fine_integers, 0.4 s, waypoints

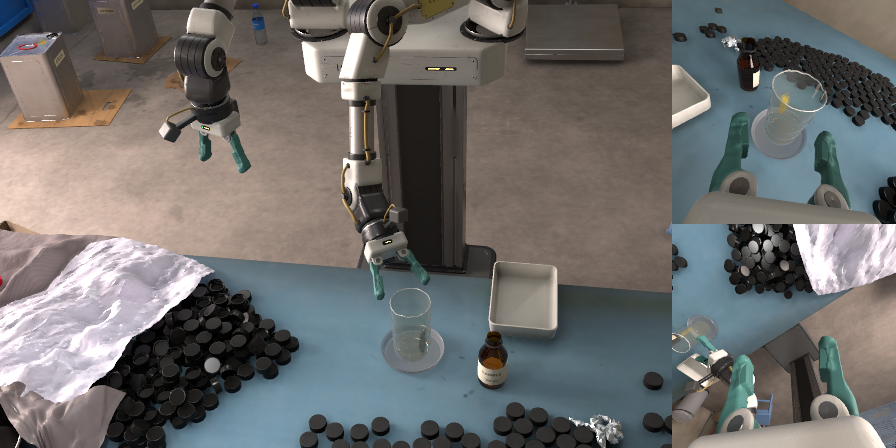R 508 -249 1037, 0 0 -100, -34 -94 0, 72. L 553 58 813, 76 48 -44, 54 -84 0, 72. Camera 1484 242 1730, -74 -23 -63, -22 97 -10
50844,-24862,103666,-30938,5447,-26,7200,55324,5783,81253,-23448,-6818,-14588,7200

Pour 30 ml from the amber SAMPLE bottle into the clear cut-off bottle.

50904,-24755,103660,-30947,5447,-41,7200,50822,10832,81329,-25128,-5852,-13533,7200
